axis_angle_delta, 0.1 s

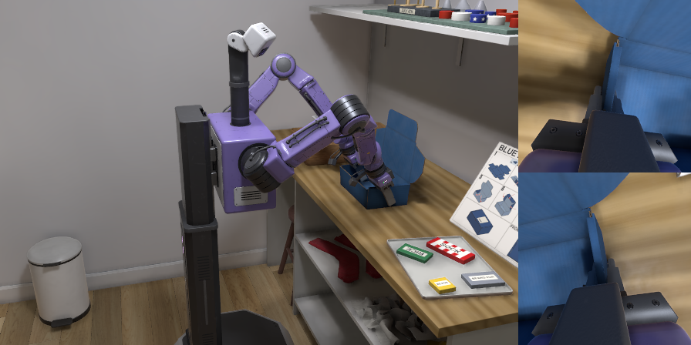R 557 -95 26, 46 0 -89, 1 -100 0, 14. L 556 139 25, 45 1 -89, 1 -100 0, 14. Base. Camera -259 -1584 778, 21 91 -37, 97 -23 -1

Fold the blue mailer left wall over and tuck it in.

right position: 0.4 0.0 -0.3; rotation: -0.54 0.84 -0.05 0.5; gripper: 1.2
left position: 0.5 0.0 -0.3; rotation: -0.87 0.49 -0.03 0.4; gripper: 1.2
base: 0.0 0.0 0.0
